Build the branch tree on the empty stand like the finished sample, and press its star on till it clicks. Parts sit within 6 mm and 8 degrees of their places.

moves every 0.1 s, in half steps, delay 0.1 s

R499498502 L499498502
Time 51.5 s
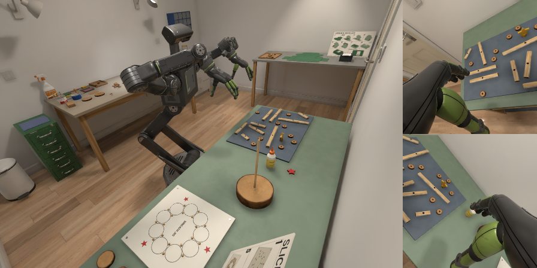C533 R515587467500600500596500472096t515488623i521606624m504606625r487607622l472604602e423552443 L550596548499600500404499528096t515512623i521394624m504394625r487393622l472396602e543558629

Lm500502500
Li498500500m500519499r500511501l500502501
Li496500500m500544485r500542494l502524507
Li495500500m501554462r502563467l506554496
Lm502539457r503549448l507560468
Li498500500m502516471l504536455
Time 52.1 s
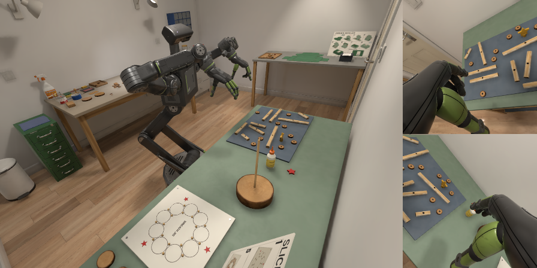C533 R515587467500600500596500472096t515488623i521606624m504606625r487607622l472604602e423552442 L550595548499600500404499528075t515512623i517395624m505449597r489452600l476440604e543558629

Lm501503489l501509466
Lm500501494r500500496l500499488
Lm500500495r500499495l501500495
Rm500498500 Ll501499497
Ri498500500m500481499r500489501l500498501 Ll500499497
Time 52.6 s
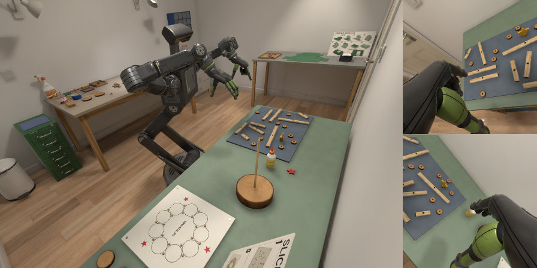C533 R515587467500600500596500472096t515488623i521606624m504606625r487607622l472604602e423552442 L550595548499600500404499528072t515512623i515394624m506457575r490460568l479462562e543558629

Ri496500500m500456485r500458494l502476507
Ri495500500m502446462r502437467l506446496
Rm502461457r503452448l507440467
Ri498500500m502484471l505464455
Rl501491467
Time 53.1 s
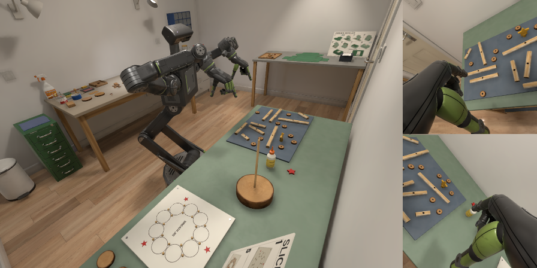C533 R515587467500600500596500472072t515488623i516604624m506545584r490540579l478540584e423552442 L550595548499600500404499528072t515512623i515394624m506456574r490460566l478461560e543558629

Rm500499494l500501486
Rt500501500i500499500m500500495r500500495l500501495 Lt500499500i500501500
R508494515511500492500t500512501i500489501l500501497 Lt500488502i500511502
R523490534530498481500t500515501i500487501 Lt500486501i500513501
R537476555555498467500t500514501i500485501 Lt500487499i500515496
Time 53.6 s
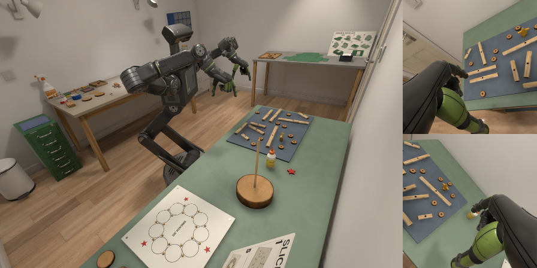C533 R517587469505600506596497472060t515495624i515597625m506543574r490540566l478539560e423553442 L550595548499600500404499528060t515505624i515402625m506456574r490460566l478461560e543558629

R550458570576500456500t500513500i500486500 Lt500490493i500512490
R546444568591508456500t500513500i500487500 Lt500488485i500512483
R532436556601514468500t500513500i500488500 Lt501490484i501510487
R517440542605516488500t500511500i500489500 Lt501490489i501503493
R503452529605516506500t500509500i500495500 Lt500496496i500503499
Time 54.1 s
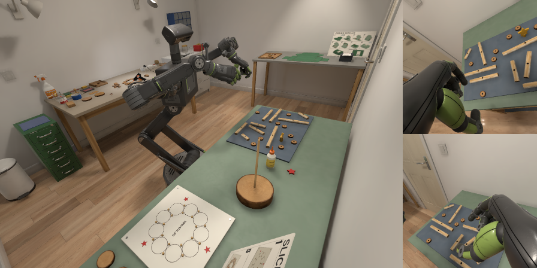C533 R529573487536561570591493460028t515516625i515576625m506543574r490540566l478539560e422569437 L550595548499600500404499528030t516485609i516424608m506456574r490460566l478461560e543558629

R497462519603516523500t500502500i500496500 Lt500497499i500502500
R493470514602514533500t500502500 Lt500497499i500503499
R494474508599510539500t500502499i500495499 Lt500499500i500501500
R494476504598506541500t501510498i501489498m500500498r500500498l501500498 Lt500497499i500503499m500500499r500500499l500500499
R496476500596502544500t500503500i500497500m500501500r500501500l501500500 Lt500501500i500500501m500500501r499500500l501500500
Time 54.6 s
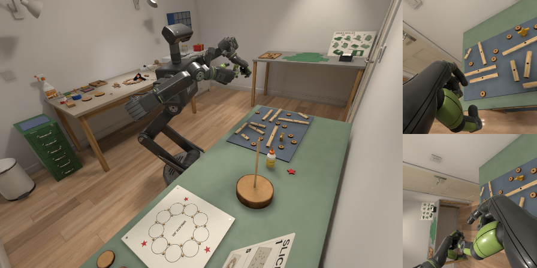C533 R528561491541490590579554470017t515523624i516569625m506543574r490540566l478539560e421580435 L550595548499600500404499528023t516480606i516426607m506456574r490460566l478461560e543558629

R497476496596500546500t500506499i500495499m500500498r500501498l500500498 Lt500501500m500500501r500500501
R499476493595498548500t499496501i499506501m500500502r500500501l500500501 Lr500500501
R501476489595494548500
R503478486595492548500
R504478484595490548500t500498500
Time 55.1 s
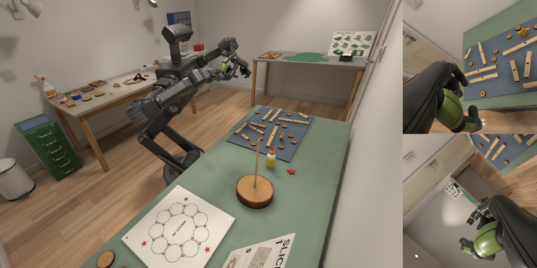C533 R529554487557441557546581537016t515525624i515569625m506543574r490540566l479539559e420587435 L550595548499600500404499528024t516480606i516426608m506456575r490460566l479461560e543558629

R506478483594484550500
R506478483593482547500
R507480481591480546500
R507482481591474546500
R508480479592472544500
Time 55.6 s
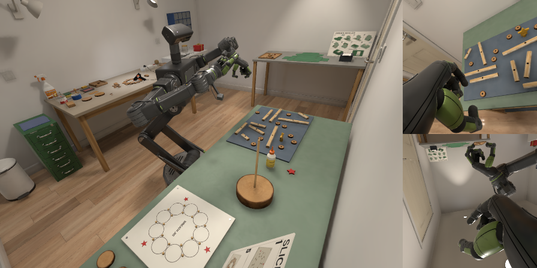C533 R532549480581442513507531595018t515524624i515570625m506543575r490540566l479539560e421588435 L550596548499600500404499528024t516480606i516426608m506456575r490460566l479461560e543558629

R509478478592470544500
R511478479593466542500e503470499 Le500500500
R513478478594464541500 L498498504
R523486471593468542500
R534490463589470545500
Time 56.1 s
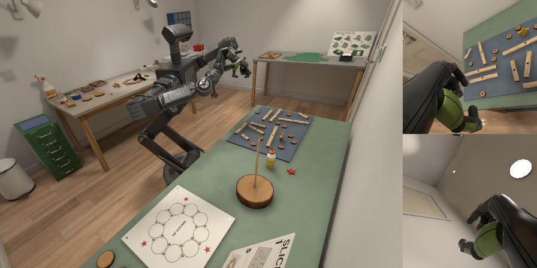C533 R537546473597475503483445582018t515524624i515570625m506543575r490540566l479539560e421581435 L550596548499600500404499528024t516480606i516426608m506456575r490460566l479461560e543558629

R557520455578486555500
R582556448558506567500
R591584445535520573500
R582598445515528577500
R562588457520524575500
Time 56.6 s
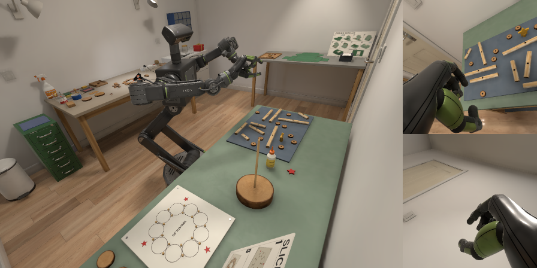C533 R555561459595530501527412538018t515524624i515570625m506543575r490540566l479539560e428565437 L550596548499600500404499528024t516480606i516426608m506456575r490460566l479461560e543558629

R542564479542514573500
R529524505568504561500
R516488530588498547500e533516492
R503472539588500547500e527490505
R493474537572502557500e526458520
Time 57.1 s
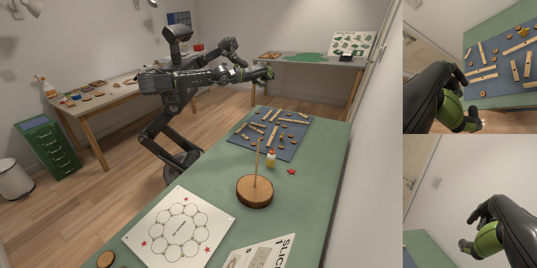C533 R563572459565571529575435491018t515523624i515570625m506543575r490540566l479539560e439557439 L550595548499600500404499528024t516480606i516426608m506456575r490460566l479461560e543558629

R473488522542506568500
R452506498511508575500
R443510480494510566500
R445506477488508550500
R461502485491504531500
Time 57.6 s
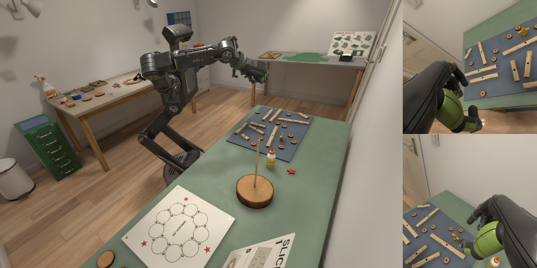C533 R552573460520588544596492472018t515523624i515570625m506543575r490540566l479539560e443542447 L550595548499600500404499528024t516480606i516426608m506456575r490460566l479461560e543558629

R481500493
hold
R499498502497500501500
hold
R498498504
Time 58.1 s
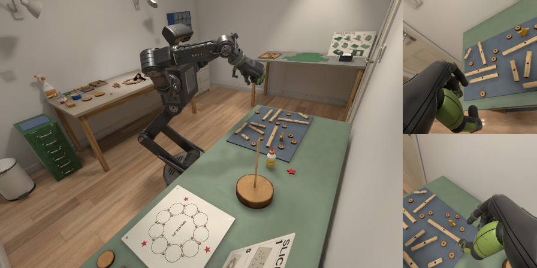C533 R548573458512591541596500471018t515523624i515570625m506543575r490540566l479539560e443539449 L550596548499600500404499528024t516480606i516426608m506456575r490460566l479461560e543558629

hold
R498498504
R497498505 L497496505
hold
hold
hold
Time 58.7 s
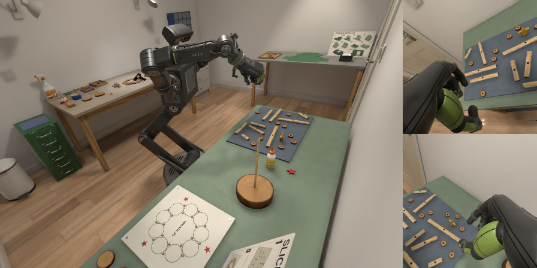C533 R548573459512591540596500471018t515523624i515570625m506543575r490540566l479539560e443538449 L550595548499600500404499528024t516480606i516426608m506456575r490460566l479461560e543558630

L499500502
L504512504497500501500
L513528509492500503500
L530554515485500504500
L542580519479500505500
L551598523477500506500
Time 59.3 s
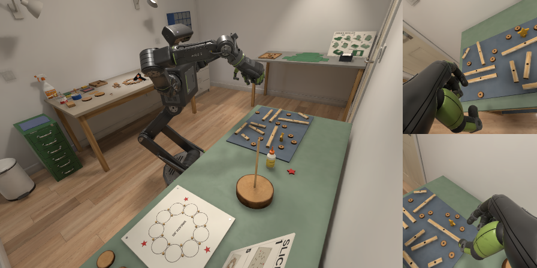C533 R548573458512591540596500471018t515523624i515570625m506543575r490540566l479539560e443538449 L553602549498600494404499528024t516480606i516426608m506456575r490460566l479461560e544564634

R498496504 L553604524474500507500e491584572
L554606525472500506500e482582571
Re500498500 L554608525472500506500e477578564
L555610523474500507500
L555608523474500507500
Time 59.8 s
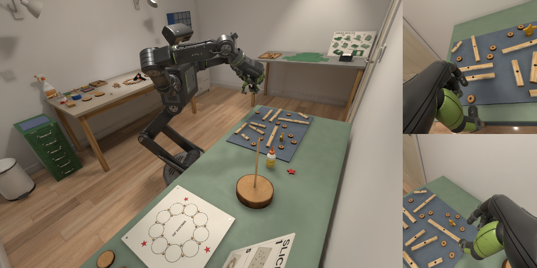C533 R548573459512591540596500471018t515523624i515570625m506543575r490540566l479539560e443538449 L567630554491596472404499528024t516480606i516426608m506456575r490460566l479461560e541586652

L549600518478500504500
L540590514483500503500
L527566505
L515542501496500500500e500516496
L505520498
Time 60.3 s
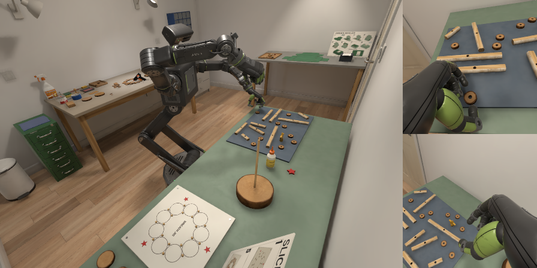C533 R548573459512591540596500471018t515523624i515570625m506543575r490540566l479539560e443538449 L579655558487589457404499529024t516480606i516426608m506456575r490460566l479461560e537601658

hold
hold
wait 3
L500498500
hold
L500496500
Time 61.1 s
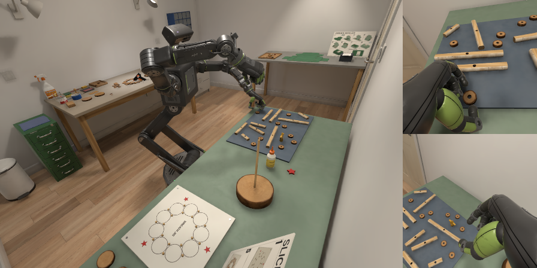C533 R548573459512591540596500471018t515523624i515570625m506543575r490540566l479539560e443538449 L579658558487589456404500529024t516480606i516426608m506456575r490460566l479461560e537602657

hold
hold
hold
L502510501
L506522501
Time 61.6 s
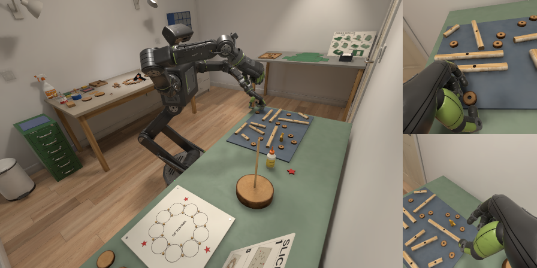C533 R548573459512591540596500471018t515523624i515570625m506543575r490540566l479539560e443538449 L580658557487589456404500529024t516480606i516426608m506456575r490460566l479461560e537602657

L506528501
L506526501
L502524501
L499518502
L499508502
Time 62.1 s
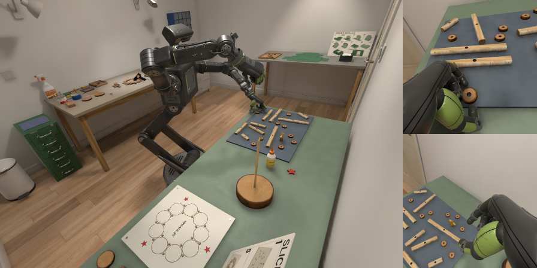C533 R548573459512591540596500471018t515523624i515570625m506543575r490540566l479539560e443538449 L581665557487589456404500529024t516480606i517427608m506456575r490460566l479461560e537605655

hold
hold
Lt501496500i500504501
hold
Lt500499500i500505501
Lt500501500i500505501
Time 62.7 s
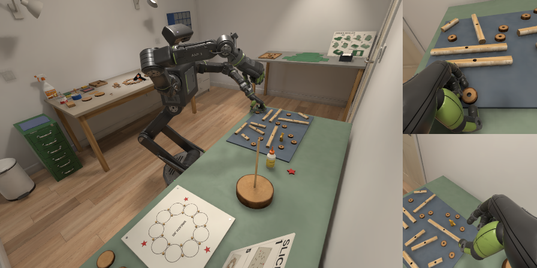C533 R548573459512591540596500471018t515523624i515570625m506543575r490540566l479539560e443538449 L582666557487589456404501529021t516480606i517430607m506456575r490460566l479461560e537606655

R499498502
Li501505500
Li501505500
hold
Li500504501
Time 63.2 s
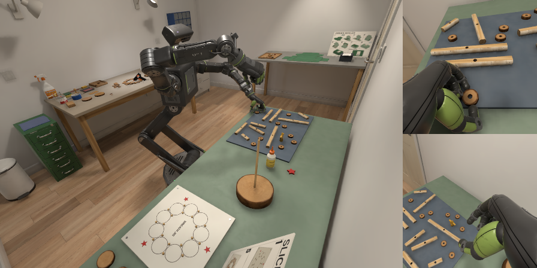C533 R548573459512591540596500471018t515523624i515570625m506543575r490540566l479539560e443538449 L582666557487589456404501529019t516480606i518436607m506456575r490460566l479461560e537606655

Li500504501
Lt500499500i499500500m500500499r500500499
Li500500499m500500498r500500498l500500498
Lt500497499i500501499m500500497r500500497
Lm500500497l500500498
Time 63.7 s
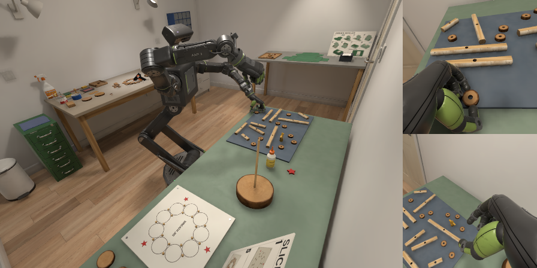C533 R548573459512591540596500471018t515523624i515570625m506543575r490540566l479539560e443538449 L582666557487589456404501529018t516480607i518438607m506456574r490460565l479461559e537606655

Lr500499498
hold
hold
L499488502
L500468500
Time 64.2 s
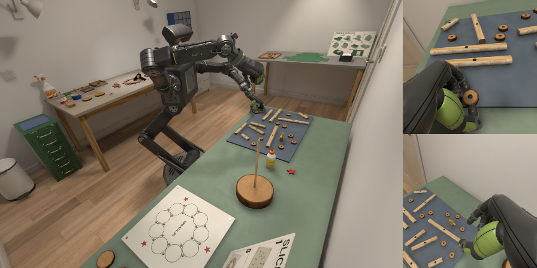C533 R548573459512591540596500471018t515523624i515570625m506543575r490540566l479539560e443538449 L581666557487589456404500529017t517479606i518438607m506456571r490459563l479461557e537606655

L509440496
L521418490e513458491
L536404482e521446481
L548396475
L553392475
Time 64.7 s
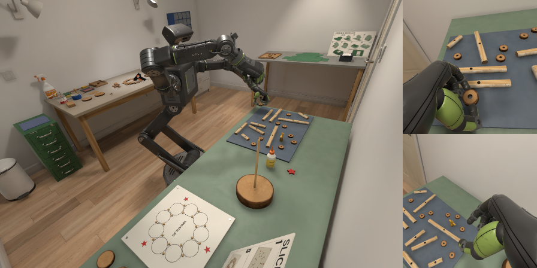C533 R548573459512591540596500471018t515523624i515570625m506543575r490540566l479539560e443538449 L588647554487589456404500529016t517479606i518437608m506456571r490459563l479461557e540597654

L554388478
L552390490
Re503500499 L551386501e510450471
L546386514e506450479
L545388527501500498500e505456482
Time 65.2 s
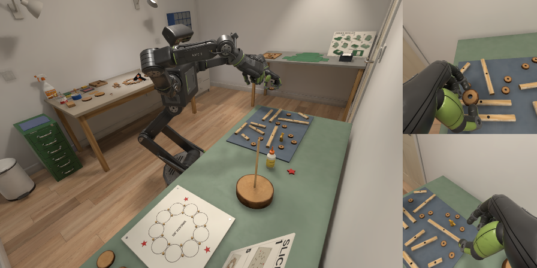C533 R548573459512591540596500471018t515523624i515570625m506543575r490540566l479539560e443539449 L602617551487589456404500529016t517479606i518437608m506456571r490459563l479461557e544584645

L541392539e499456488
L537396546
L534402548
L529406544
L523432534
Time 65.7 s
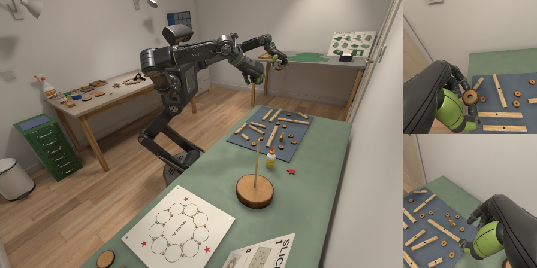C533 R548573459512591540596500471018t515523624i515570625m506543575r490540566l479539560e443539449 L613590561487589456404500529016t517479606i518437608m506456571r490459563l479461557e544573641

L513456522
L505480512
hold
L499498502
hold
L497498501 B500499499
L497498501500502500500 B501495491
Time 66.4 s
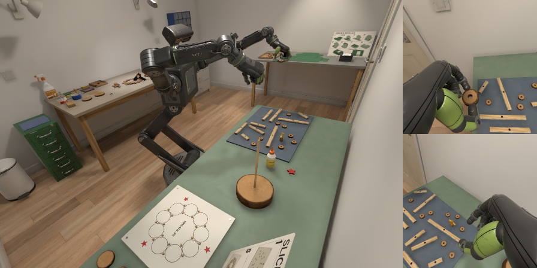C533 R548573459512591540596500471018t515523624i515570625m506543575r490540566l479539560e443539449 L616582565487589457404500529016t517479606i518437608m506456571r490459563l479461557e544569639

B502487477
L497498496500500500500 B503477460
B503469446
B504463436
L494496495 B504460432
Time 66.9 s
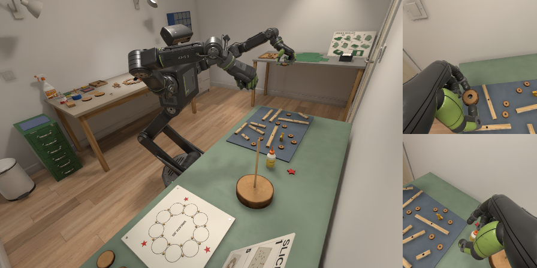C533 R534573440516591538592500461018t515523624i515570625m506543575r490540566l479539560e428539441 L613582539482589458408500540016t517479606i518437608m506456571r490459563l479461557e550569618

B504460432
B503464437
B503469446
B502477459
B502486475
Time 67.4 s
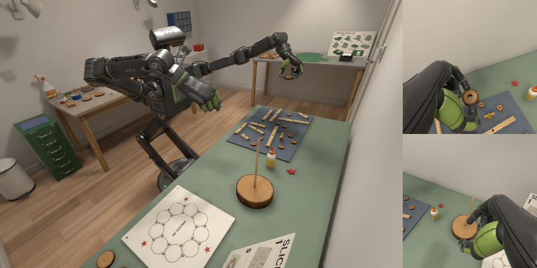C533 R496573402525591534580500440018t515523624i515570625m506543575r490540566l479539560e393539430 L596582479473589464420500560016t517479606i518437608m506456571r490459563l479461557e554569573

B501494489
B504494488
B508487474
B512478457
B515471444
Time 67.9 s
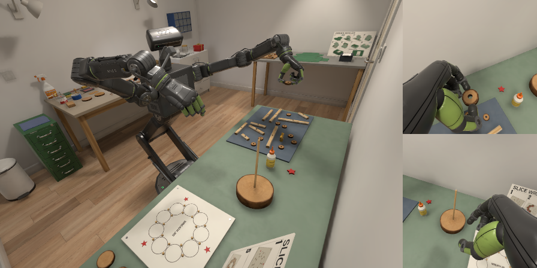C533 R484572394527591531575500434018t515523624i515570625m506543575r490540566l479539560e383539427 L590582463470589465425500566016t517479606i518437608m506456571r490459563l479461557e554569557

B518467436
B519465432
B518465433
B516468439
B513474449
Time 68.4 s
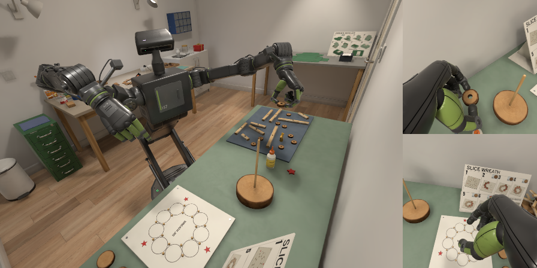C533 R443573365534591525558500418018t515523624i515570625m506543575r490540566l479539560e354539423 L562582408463589474443500582016t517479606i518437608m506456571r490459563l479461557e550569510

B510482463
B506490479
hold
hold
hold
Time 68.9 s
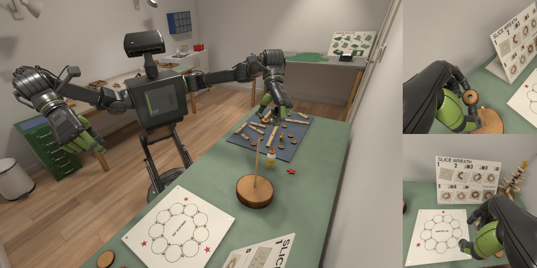C533 R420573356537591520548500412018t515523624i515570625m506543575r490540566l479539560e339538424 L543582384460589479453500588016t517479606i518437608m506456571r490459563l479461557e545569487

hold
hold
hold
hold
hold
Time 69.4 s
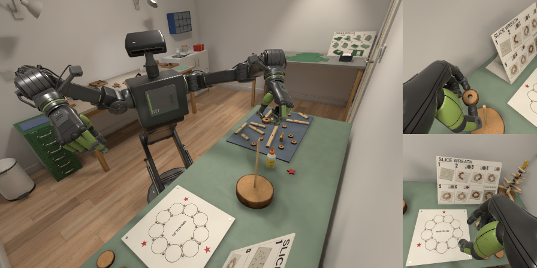C533 R420573357537591520548500412018t515523624i515570625m506543575r490540566l479539560e339539424 L544582385460589478453500588016t517479606i518437608m506456571r490459563l479461557e544569487

hold
hold
L505508512500498500500
L508522520
L504542513
